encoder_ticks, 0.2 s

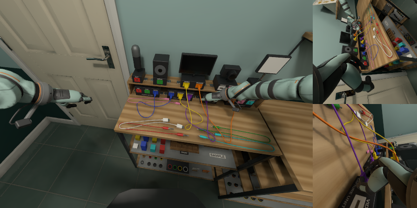R joints 95 62 -127 74 13 29 26, 610 -296 859, 49 -5 -87, 12 99 1, 4, tips 17 28 91, 15 52 91, 6 38 53. L joints 66 106 -61 131 105 -39 -21, 435 292 1028, 41 16 -90, -37 93 0, 15, tips 14 -20 90, 14 -59 92, 5 -37 62. Torso joints 242. Base. Head 0 41. Camera 139 1 1366, 66 0 -75, 0 -100 0
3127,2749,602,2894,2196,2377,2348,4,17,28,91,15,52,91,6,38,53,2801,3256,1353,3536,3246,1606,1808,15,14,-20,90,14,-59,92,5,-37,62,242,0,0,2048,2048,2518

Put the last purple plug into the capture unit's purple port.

3120,2729,598,2845,2175,2428,2338,0,19,53,72,21,28,73,6,38,53,2802,3252,1353,3533,3246,1603,1809,15,14,-20,90,14,-59,92,5,-37,62,242,0,0,2048,2048,2518
